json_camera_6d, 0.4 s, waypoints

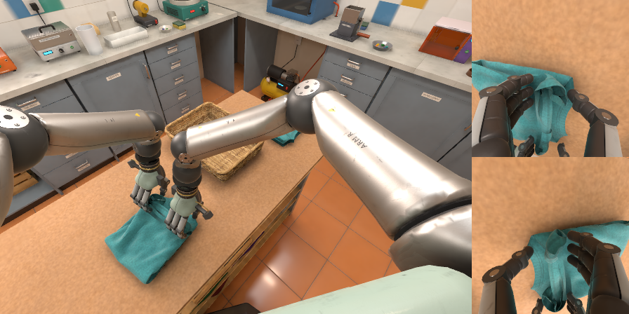R -158 211 705, -14 78 61, -55 45 -70, 55, tips 0 -37 145, 23 36 147, 0 36 147, -23 36 147. L -286 146 762, -14 79 60, 55 -44 71, 55, tips 0 38 145, 23 -36 146, 0 -36 147, -23 -35 147. Base. Camera 720, 0 -65 -76
{"right": {"position": [-0.158, 0.211, 0.705], "rotation": [0.824, 0.434, -0.365, -0.549, 0.449, -0.705], "gripper": 0.055, "thumb": [0.000, -0.037, 0.145], "index": [0.023, 0.036, 0.147], "middle": [0.000, 0.036, 0.147], "ring": [-0.023, 0.036, 0.147]}, "left": {"position": [-0.286, 0.146, 0.762], "rotation": [-0.823, -0.430, 0.372, 0.551, -0.441, 0.709], "gripper": 0.055, "thumb": [0.000, 0.038, 0.145], "index": [0.023, -0.036, 0.146], "middle": [0.000, -0.036, 0.147], "ring": [-0.023, -0.035, 0.147]}, "base": [0.000, 0.000, 0.000]}

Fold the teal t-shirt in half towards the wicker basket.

{"right": {"position": [-0.150, 0.204, 0.714], "rotation": [0.824, 0.434, -0.365, -0.561, 0.534, -0.633], "gripper": 0.056, "thumb": [0.000, -0.038, 0.145], "index": [0.023, 0.036, 0.146], "middle": [0.000, 0.037, 0.147], "ring": [-0.023, 0.036, 0.147]}, "left": {"position": [-0.278, 0.138, 0.770], "rotation": [-0.822, -0.432, 0.372, 0.564, -0.525, 0.637], "gripper": 0.056, "thumb": [0.000, 0.038, 0.145], "index": [0.023, -0.036, 0.146], "middle": [0.000, -0.036, 0.147], "ring": [-0.023, -0.036, 0.147]}, "base": [0.000, 0.000, 0.000]}
